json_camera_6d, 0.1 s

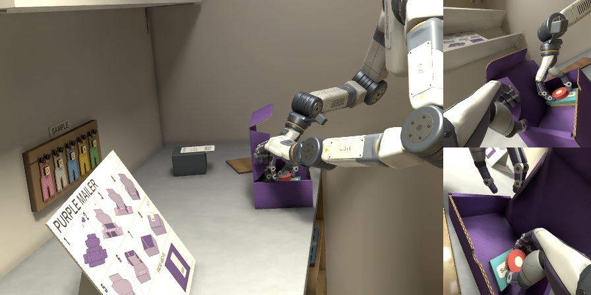R 178 83 1699, 7 97 23, -91 16 -39, 47, tips 15 12 124, 21 72 125, 4 77 125, -12 71 122, -28 90 109. L 140 50 1537, -29 61 74, 44 77 -46, 38, tips 15 -20 125, 22 -76 126, 4 -71 125, -12 -74 121, -27 -76 109. Base. Camera 1335, -8 -97 -23
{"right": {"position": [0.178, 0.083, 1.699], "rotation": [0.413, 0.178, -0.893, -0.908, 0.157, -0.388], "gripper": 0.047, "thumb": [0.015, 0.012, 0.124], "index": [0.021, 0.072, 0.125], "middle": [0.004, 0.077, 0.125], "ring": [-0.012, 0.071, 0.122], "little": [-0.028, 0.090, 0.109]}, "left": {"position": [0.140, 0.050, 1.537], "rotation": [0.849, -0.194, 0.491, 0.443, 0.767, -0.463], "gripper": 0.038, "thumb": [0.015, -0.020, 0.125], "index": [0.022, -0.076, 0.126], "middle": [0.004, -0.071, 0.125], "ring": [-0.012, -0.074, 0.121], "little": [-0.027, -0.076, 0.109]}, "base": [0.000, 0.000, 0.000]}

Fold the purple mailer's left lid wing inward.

{"right": {"position": [0.181, 0.093, 1.704], "rotation": [0.413, 0.181, -0.893, -0.907, 0.167, -0.386], "gripper": 0.033, "thumb": [0.016, 0.032, 0.122], "index": [0.020, 0.061, 0.124], "middle": [0.004, 0.074, 0.125], "ring": [-0.013, 0.069, 0.121], "little": [-0.027, 0.090, 0.109]}, "left": {"position": [0.133, 0.048, 1.556], "rotation": [0.740, -0.220, 0.636, 0.551, 0.740, -0.386], "gripper": 0.039, "thumb": [0.015, -0.020, 0.125], "index": [0.021, -0.074, 0.126], "middle": [0.004, -0.074, 0.126], "ring": [-0.012, -0.074, 0.121], "little": [-0.027, -0.076, 0.109]}, "base": [0.000, 0.000, 0.000]}
